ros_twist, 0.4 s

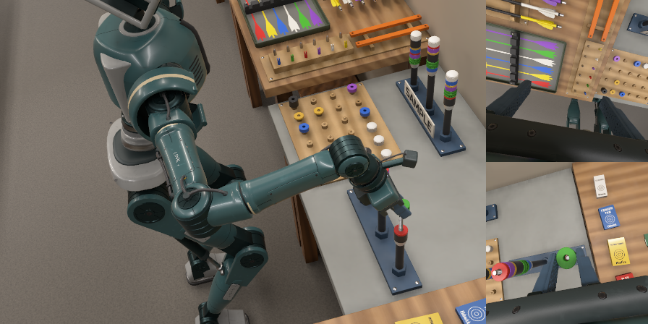R 461 -568 1031, 49 0 -87, 0 -100 0, 29. L 507 303 1176, 0 0 -100, 0 -100 0, 110. Base. Camera 139 -1327 2049, 3 70 -72, 97 -20 -16

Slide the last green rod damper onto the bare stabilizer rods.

right_twist: {linear: {x: 0.000, y: -0.001, z: -0.032}, angular: {x: 0.00, y: 0.00, z: 0.00}}
right_gripper: {position: 0.026}
left_twist: {linear: {x: 0.000, y: 0.000, z: 0.000}, angular: {x: 0.00, y: 0.00, z: 0.00}}
left_gripper: {position: 0.110}
cmd_vel: {linear: {x: 0.000, y: 0.000}, angular: {z: 0.000}}
